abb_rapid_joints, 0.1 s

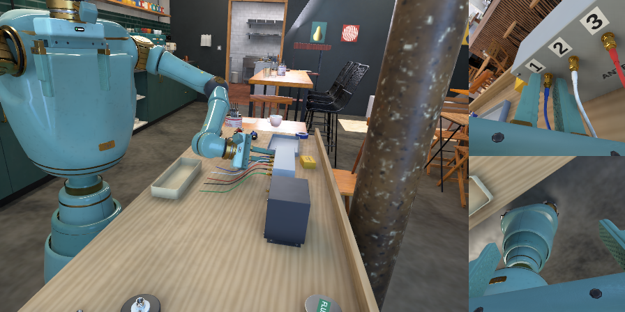R joints 125 53 -92 119 -109 124 -156, 385 -224 1161, 0 0 -100, 0 -100 0, 110. L joints 76 27 -107 88 42 -125 -77, 611 257 921, 76 62 -20, 17 -49 -86, 15. Torso joints 331. Base. Camera 947 -591 1255, -45 82 -35, 87 50 5
T_ROB_R: MoveAbsJ [125.1,53.0,-91.7,118.6,-108.7,124.1,-155.8], vmax, fine, tool0;
T_ROB_R: g_MoveTo 110.0;
T_ROB_L: MoveAbsJ [76.3,26.6,-107.3,87.9,42.4,-125.0,-77.3], vmax, fine, tool0;
T_ROB_L: g_MoveTo 15.5;
Set_torso [331.2];
Set_base [0.0,0.0,0.0];

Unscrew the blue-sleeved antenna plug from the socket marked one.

T_ROB_L: MoveAbsJ [76.1,26.3,-107.3,87.5,42.5,-125.6,-77.7], vmax, fine, tool0;
Set_base [0.1,0.0,0.0];
